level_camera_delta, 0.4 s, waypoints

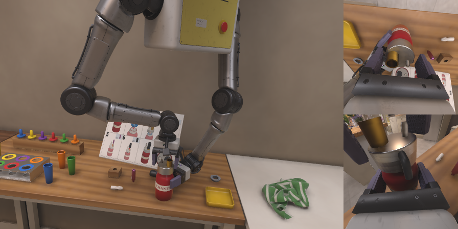R 15 525 806, -71 8 -70, -71 0 71, 73. L 8 448 803, 0 100 -1, -98 0 20, 77. Base. Camera 606, 2 29 96, 100 -7 0

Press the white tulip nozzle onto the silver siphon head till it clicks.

R500500500500500500487 L473435504501464505461
